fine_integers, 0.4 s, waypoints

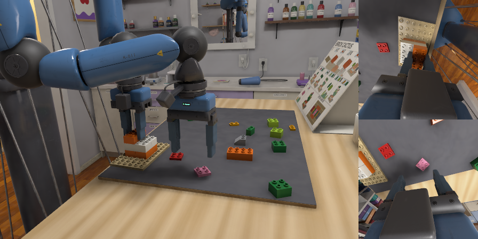R 412 -68 75, 1 0 -100, 99 -11 0, 75. L 229 0 72, 0 0 -100, -100 7 0, 30. Base. Camera 576 -622 321, -32 90 -29, 95 32 -5
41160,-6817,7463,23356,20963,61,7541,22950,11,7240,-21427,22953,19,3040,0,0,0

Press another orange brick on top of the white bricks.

41159,-6825,7420,23357,20965,54,7541,23011,47,7294,-21422,22955,26,4940,-7,27,3
